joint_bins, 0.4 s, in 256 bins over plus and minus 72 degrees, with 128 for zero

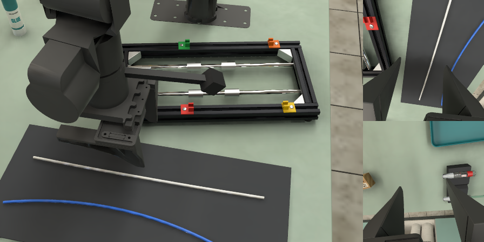R joints 1 29 71 85 91 1, 398 -296 976, -6 -2 -100, -1 100 -2, 75. L joints 13 27 83 72 91 -81, 435 258 931, -2 2 -100, 100 -7 -2, 75. Camera 794 349 1429, -62 -7 -78, -12 99 1

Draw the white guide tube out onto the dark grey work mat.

128 128 128 128 128 128 255 129 120 124 140 128 128 253
